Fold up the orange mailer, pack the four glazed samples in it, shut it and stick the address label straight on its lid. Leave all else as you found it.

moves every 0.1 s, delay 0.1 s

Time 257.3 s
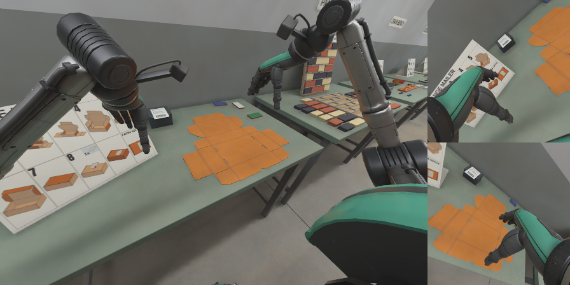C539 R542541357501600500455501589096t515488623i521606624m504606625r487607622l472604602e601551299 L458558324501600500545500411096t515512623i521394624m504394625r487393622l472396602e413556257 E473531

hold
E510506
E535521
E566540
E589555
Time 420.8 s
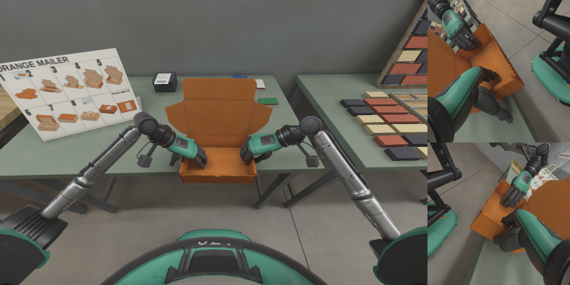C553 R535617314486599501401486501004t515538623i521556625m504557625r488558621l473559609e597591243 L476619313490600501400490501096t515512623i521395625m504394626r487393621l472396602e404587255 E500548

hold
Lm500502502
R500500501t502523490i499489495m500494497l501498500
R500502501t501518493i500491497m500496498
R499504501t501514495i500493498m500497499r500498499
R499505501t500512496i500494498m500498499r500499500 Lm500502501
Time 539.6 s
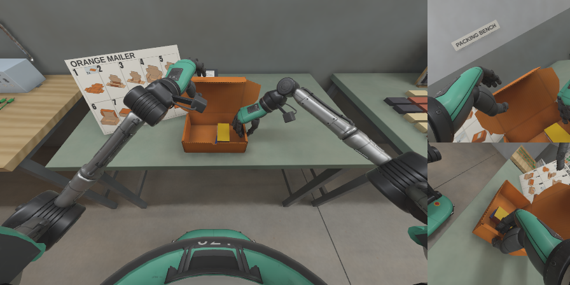C553 R532611342500600500400500500010t516532624i521556625m504556625r488556622l472589609e598569275 L488559354535572560486567427050t515486624i522421625m504421625r488415620l472419610e409585264 E500548

R500496499t500485500i500517500m500518500r500516500l500511495 L462453517480510482500
R502474499t500485500i500517500r500517500 L456469512481508481500m500501500
R506453498499501500500t500492500m500511500l500507496 L452490506481507480500
R522458494493509501500r500507500e516482497 L455518503481506479500
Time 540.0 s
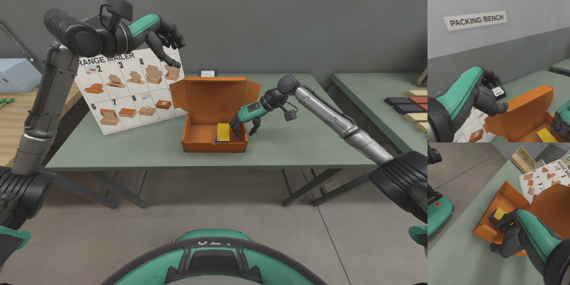C553 R532607342500600500400500500041t515517624i522574625m504573625r488573622l472600605e599567275 L473541359560573532489547412050t515486624i521421625m504420625r487420621l473418609e400571271 E500548

R539476490486517502500 L461539503481504478500
R549488490481522503500t500501500l499502499 L466550508481503477500
R551492490479523505500l499502499 L469552514482501477500
R551493490480524507500l499500500 L471553519482500477500
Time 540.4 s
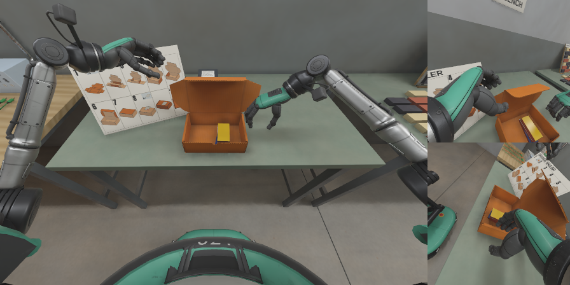C553 R546594338496599484402499522050t515514624i522579625m504579625r488580622l473601604e607562271 L456554361583555508494523403050t515486624i521421625m504421625r487420621l473418609e398577263 E500548

R550493490480524508500 L473552521483499478500
R550493492481524509500l500498501 L484549524489498484500
R550491497482524511500l500499501 L496543524494498492500
R545489509484524513500l500499501e508492491 L502526516
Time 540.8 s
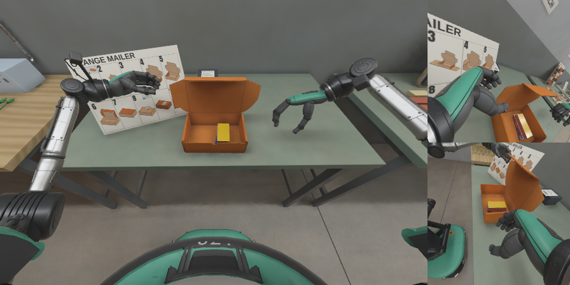C553 R567590333474589462417499555049t515515624i522579625m504579625r488580622l472599605e616558260 L446575369596528499499502400050t515486624i521421625m504421625r487420621l473418609e405583264 E500548

R534487523485524515500l500498501
R514487535487524516500l500497501
R494489541488524516500l500497501
R483492543490524517500l500497501
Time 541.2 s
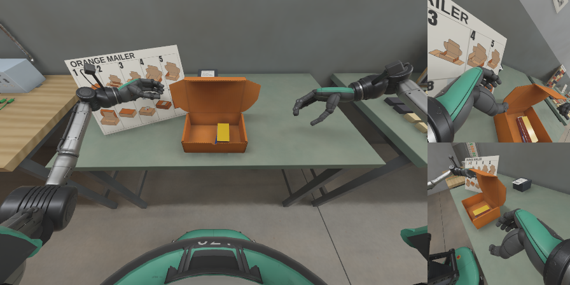C553 R579585341441570459442499582049t515515624i522579625m504579625r488580622l472596607e616557260 L447581373597526499499500400050t515486624i521421625m504421625r487420621l473418609e408583267 E500548

R479495543491524518500l500496502 L500500500
R476499540493524520500
R471502537495524520500l500496501
R463503534497522518500l500499500e490520498
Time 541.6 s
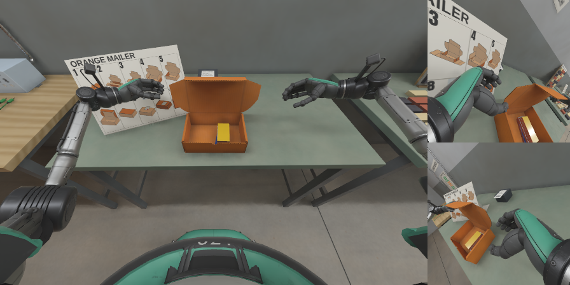C553 R571581360414545477475500597049t515515624i522579625m504579625r488580622l472591608e610563265 L447581373596526499499500400050t515486624i521421625m504421625r487420621l473418609e408583267 E500548

R460502529499518514500l499499500e488517500
R472501517500511508500l500496500e491512500
Re496505499
R497501500l501494500
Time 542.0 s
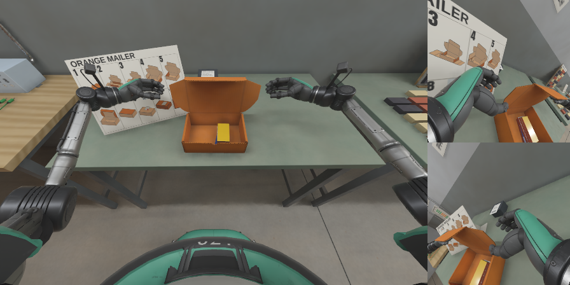C553 R558582373403526500500500600049t515515624i522579625m504579625r488580622l472588609e606570265 L447581373596526499499500400050t515486624i521421625m504421625r487420621l473418609e408583267 E500548

Rl500496500
hold
hold
R498500500 L499500501
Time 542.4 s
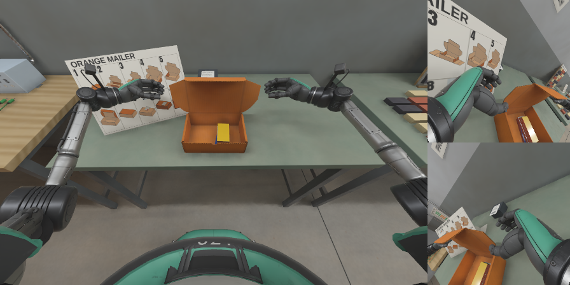C553 R557582373403526501501500600049t515515624i522579625m504579625r488580622l472582609e605570265 L447582374596526499499500400050t515486624i521421625m504421625r487420621l473418609e408583267 E500548

hold
L500500500
hold
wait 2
R489499499 L511499500500500499500
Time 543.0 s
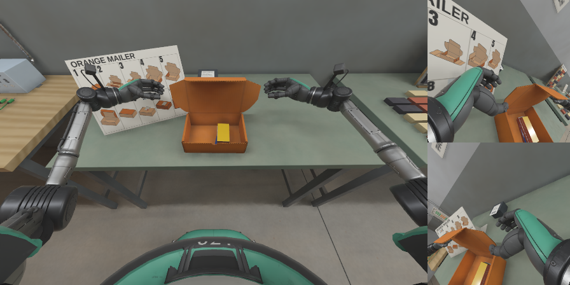C553 R556582373403526501501500600049t515515624i522579625m504579625r488580622l472582609e605571265 L447582374596526499499500400050t515486624i521421625m504421625r487420621l473418609e408583267 E500548

R479499498 L522499500
R474500498 L527499500
R475500499 L526498500
R475499499 L527498499
